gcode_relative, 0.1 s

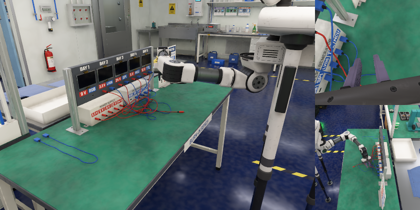R 798 -219 157, 24 -45 -86, -89 -46 0, 26. Base. Camera 165 1074 587, 42 -82 -39, -89 -46 -1

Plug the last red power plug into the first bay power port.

G91 G1 X-7.5 Y6.6 Z-3.7 A0.1 B0.0 C-4.2 S25.8
